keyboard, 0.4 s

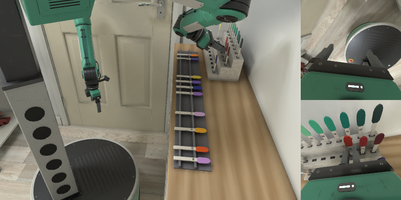R 325 473 961, 88 48 -8, -10 0 -100, 11. L -308 886 1077, 0 100 0, 47 0 -88, 110. Camera 1412, 1 62 78, 100 -1 0

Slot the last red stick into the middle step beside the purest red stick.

R> f7 w1 x4
